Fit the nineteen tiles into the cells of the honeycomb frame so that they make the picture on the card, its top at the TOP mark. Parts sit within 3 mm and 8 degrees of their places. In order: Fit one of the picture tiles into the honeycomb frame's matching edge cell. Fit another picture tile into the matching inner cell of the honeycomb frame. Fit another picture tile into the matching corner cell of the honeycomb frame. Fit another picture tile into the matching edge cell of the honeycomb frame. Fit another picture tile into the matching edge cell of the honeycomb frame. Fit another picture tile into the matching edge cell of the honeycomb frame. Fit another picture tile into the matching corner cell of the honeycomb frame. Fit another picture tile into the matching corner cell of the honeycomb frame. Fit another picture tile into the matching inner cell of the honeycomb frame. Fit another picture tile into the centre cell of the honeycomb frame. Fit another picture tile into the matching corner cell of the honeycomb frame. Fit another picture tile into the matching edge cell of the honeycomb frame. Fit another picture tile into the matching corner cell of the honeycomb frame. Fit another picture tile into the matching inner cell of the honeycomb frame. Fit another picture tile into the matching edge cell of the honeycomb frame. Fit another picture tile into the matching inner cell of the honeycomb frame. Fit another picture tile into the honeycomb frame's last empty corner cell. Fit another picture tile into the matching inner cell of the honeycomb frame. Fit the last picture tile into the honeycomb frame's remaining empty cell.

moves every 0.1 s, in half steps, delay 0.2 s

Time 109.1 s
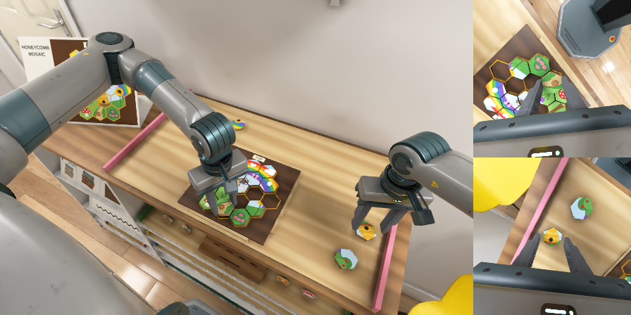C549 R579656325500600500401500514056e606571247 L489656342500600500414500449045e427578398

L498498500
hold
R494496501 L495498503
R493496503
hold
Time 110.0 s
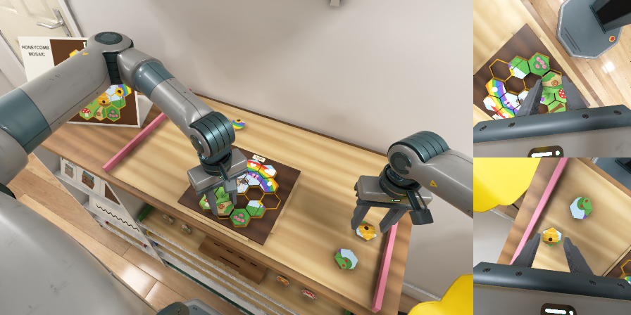C549 R579656326501600500401501514056e606571247 L489656342500600500414500449045e426578398

R498514498 L498512500500498500500
R500520498 L498518500
R500520500 L498516500
R498516500 L498514500
R496512499 L498510500
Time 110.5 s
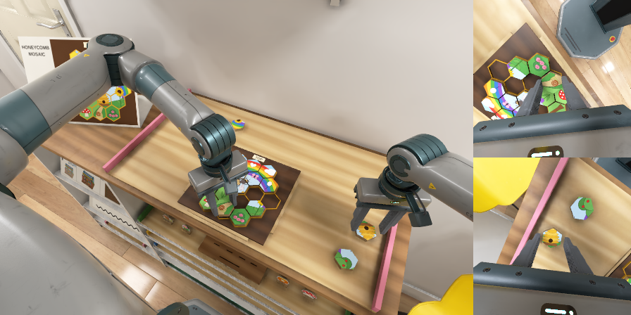C549 R579659326501600500401501514056e606573247 L489659342500600500414500449045e426580398

L498506500
hold
R498498500
hold
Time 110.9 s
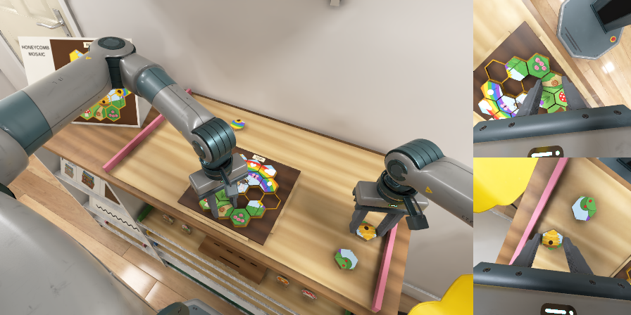C549 R579661326501600500401501514056e606574247 L489660342500600500414500449045e427581398

hold
R498498500500500500479 L498500500500500500511
hold
hold
hold
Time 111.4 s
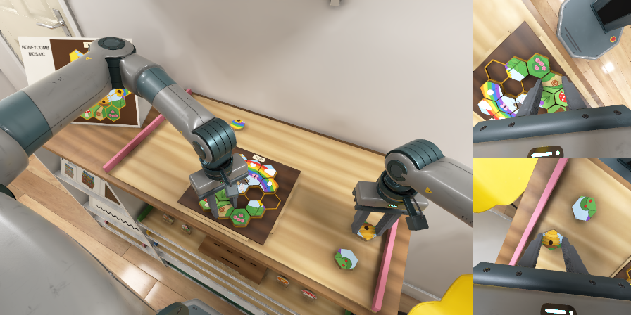C549 R579661326500600500401500514045e606574248 L489660342500600500414500449045e427581398

hold
hold
hold
hold
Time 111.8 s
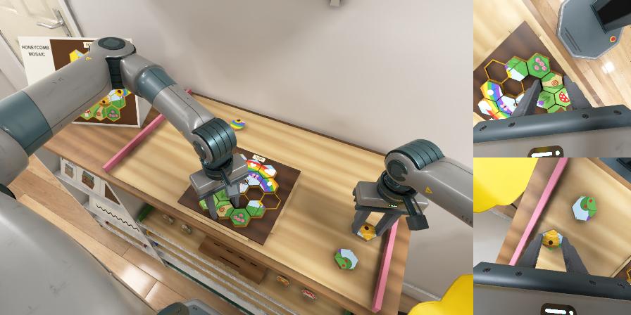C549 R579661326500600500401500514045e606574247 L489661342500600500414500449056e427581398

R496490499 L496492499
R496478499500498500500 L498480500
R487466501500490500500 L498470510
R474458506500476500500 L501464525
R454462512500458500500e497482530 L502466546500498500500
R432470519500436500500 L505474569500496500500
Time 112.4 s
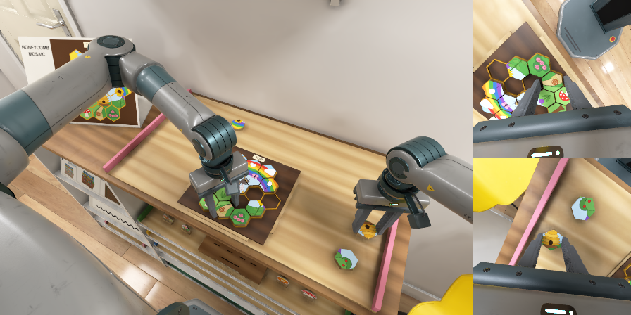C549 R579658326500600500401500511045e606572248 L489658343500600500414500449056e426579399

R410480525500416500500 L508482592500494500500
R395490530500398500500 L510492611500494500500
R386496532500388502500e481494592 L509494621500492498500e468496505
R382498533500384502500 L511498623502492498500e459494509
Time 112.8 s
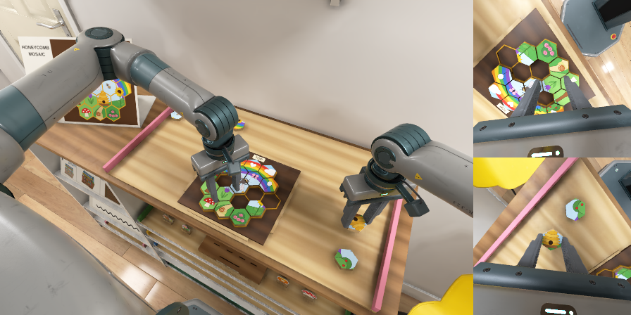C549 R567653329501600500404501472045e605570257 L491654355500600499415499447056e419575401

R380498532500384502500 L511498625502492498500
R380498532500384500500 L511498625502494498500
R380498532500384500500 L511498625500494500500
R380498532500384500500e452498610 L511498625500494500500
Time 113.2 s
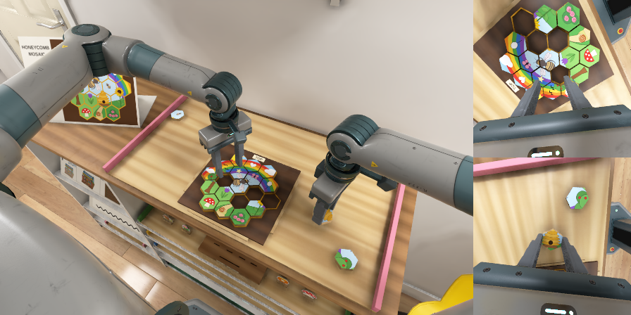C549 R548653335500600500443500418045e600569274 L493653376500600500418500443056e412574402

R380498532500382500500e444494612 L511498625502492498500
R382498533500382500500e438492611 L511498625502492498500
R382498531500384502500 L511498623502492498500
R384500531500386502500 L511500622502494498500
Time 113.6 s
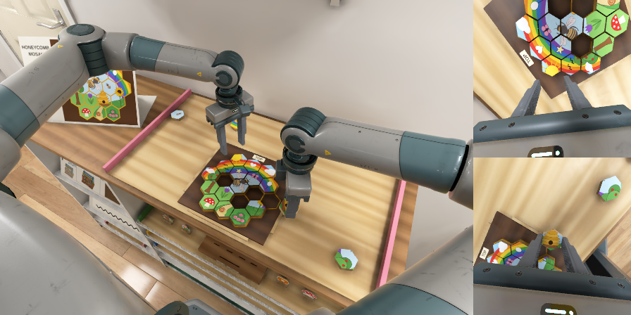C549 R527653341501600500509500400045e591568293 L495653398500600499420499440056e411575402

R391506529500394502500 L511506613502494498500
R406508526500406500500 L510510599
R426510518502428500500 L508514576502496500500
R450508511502450500500 L505514550504496501500
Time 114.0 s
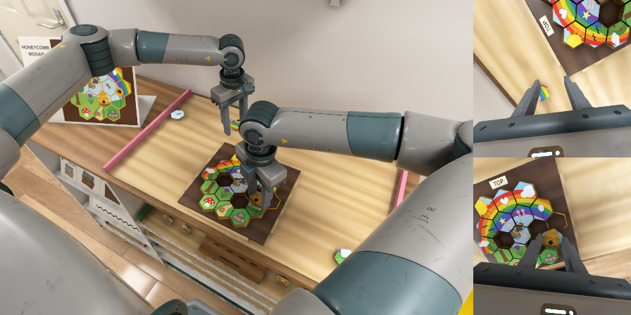C549 R508654346500600499568499427045e580569309 L497654419500600499423499437056e415575401

R470506506502470500500 L504510528
R485502501
R494500499500494500500
L500498500
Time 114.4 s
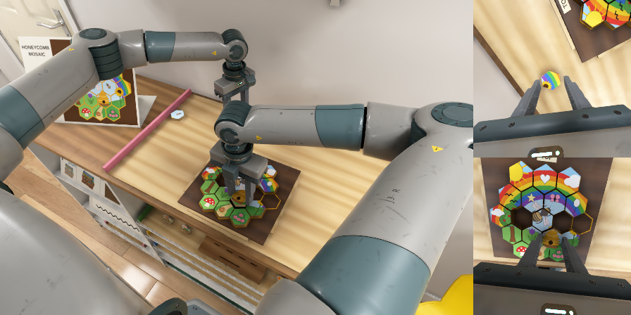C549 R500655349500600500586500450045e575570314 L498656428500600500424499435056e418577400

hold
hold
hold
hold
R500500498 L501498496
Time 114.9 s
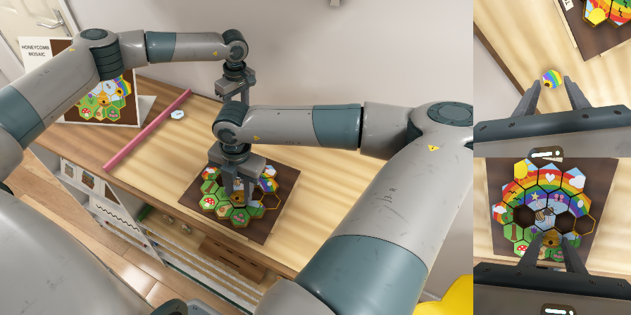C549 R500656349500600500587500451045e574570314 L498657428500600500424500435056e418577400

R501500496 L501496494
hold
hold
R500498498
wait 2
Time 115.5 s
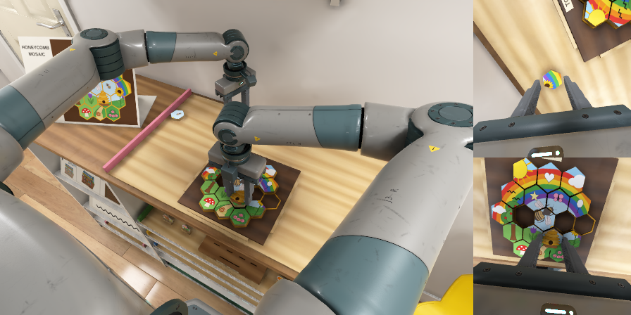C549 R500656349500600500587500451045e575570314 L499656428500600500424500435056e419577400

R500504498 L498508498
R500510498 L498516500
R500516498 L496524499
R500516500 L498522500
R498514498e497504503 L498518498
R498510498e500504500 L498512498
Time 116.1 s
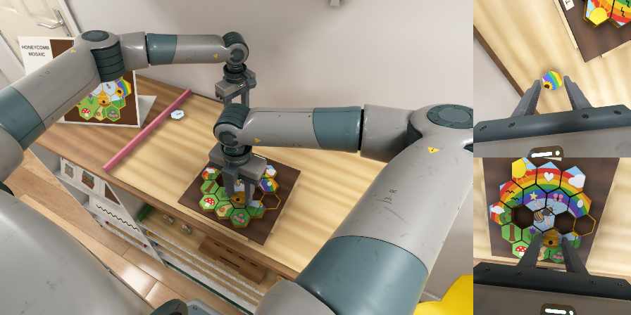C549 R500658349500600500587500451045e575572314 L498659428500600500424500435056e419579400

Re500504500 L498508498
hold
hold
hold
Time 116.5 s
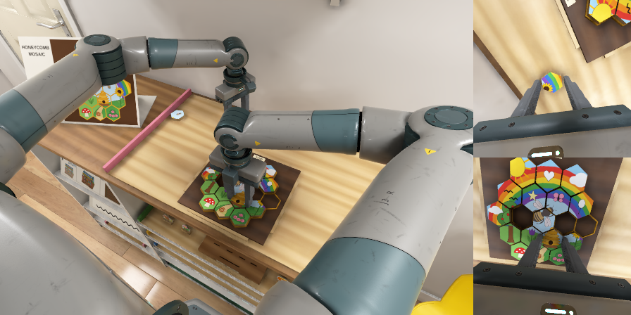C549 R500659349500600500587500451045e575572314 L498662428500600500424500435056e419580400

hold
R500498498
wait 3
R498498498500500500511 L498496498500500500479
hold
hold
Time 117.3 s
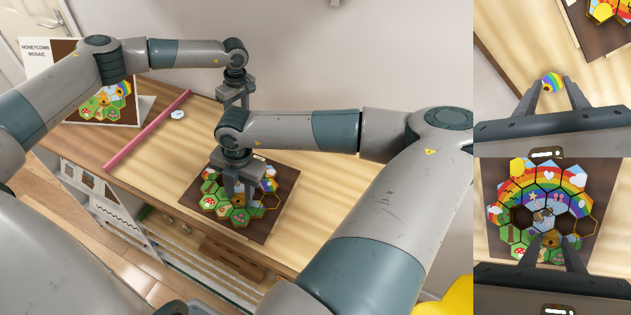C549 R500659349500600500587500451045e575572314 L498662428500600500424500435056e419580400

hold
R500496498 L501494496
R501488496 L501480494500498500500
R508478492 L503466486500492500500
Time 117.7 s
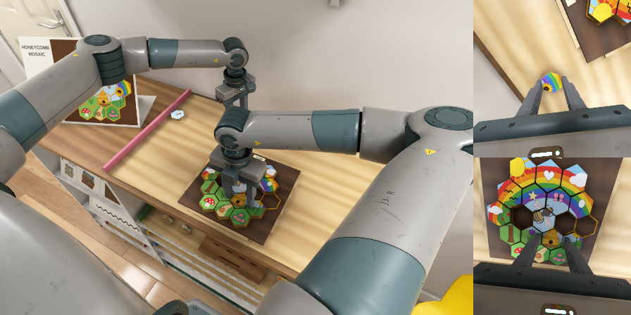C549 R500659349500600500587500451056e575572314 L498662428500600500424500435045e419580400

R522470483500502500500 L507456469500478500500
R544470469 L515456442500462500500
R568476454500506500500 L525466409500440500500
R587484440500506500500 L530476384500422500500
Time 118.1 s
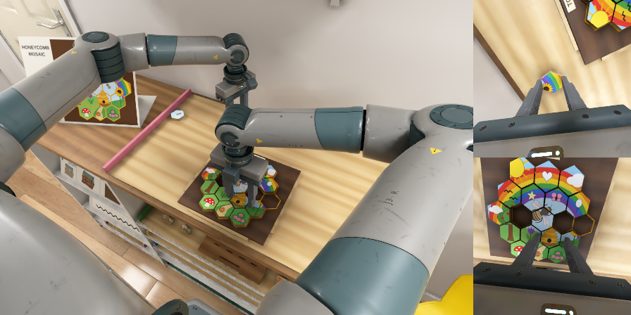C549 R501657348500600500587500451056e576570313 L499658426500600500427500432045e418578401

R602490431500508500500e580490391 L536488367498410500500
R609496426500508500500e581492377 L538494359498404500500
R611498425500508500500e572496371 L539498355498402500500
R609498424500508500500e565496365 L539498357498402500500
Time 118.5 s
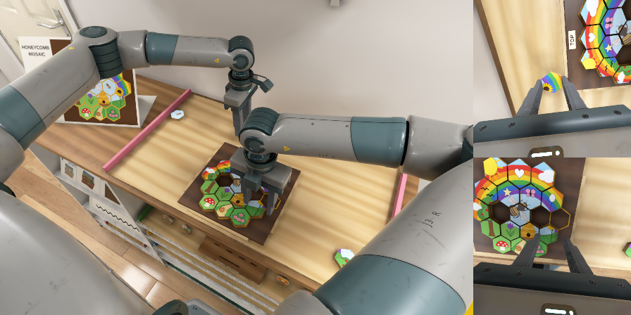C549 R517653337500600500585500447056e591567294 L505653406500600501467501406045e421576400

R609500424498508498500 L539498357498402500500
R609498424498508498500 L539498357498400500500
R609500424498508498500 L537500355500398500500
R609504424500508500500 L537504355500398500500
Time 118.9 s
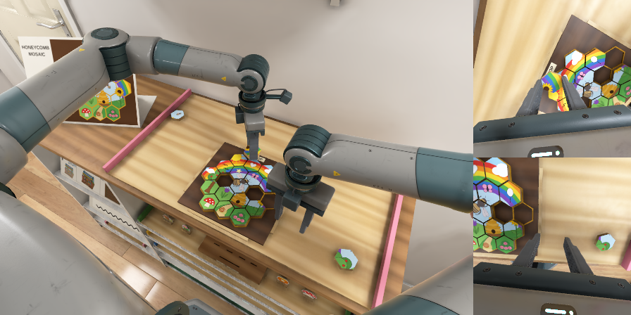C549 R536653325500600501583501443056e602567270 L512653382500600500524500403045e430576397

R602508431500508500500e521508363 L534508366500406500500
R590512438e509506387 L530514384498418500500
R565512455498506498500 L522514413498440500500e551516473
R542512470 L513512441498458500500
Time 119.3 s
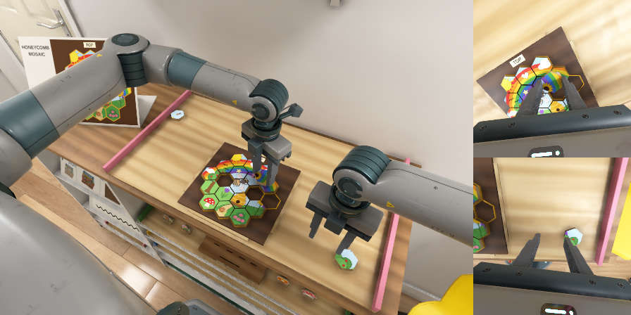C549 R553654314499600501580501440056e606568250 L518654361500600501569501427045e440578393

R520506484 L505504468
hold
hold
R498498500
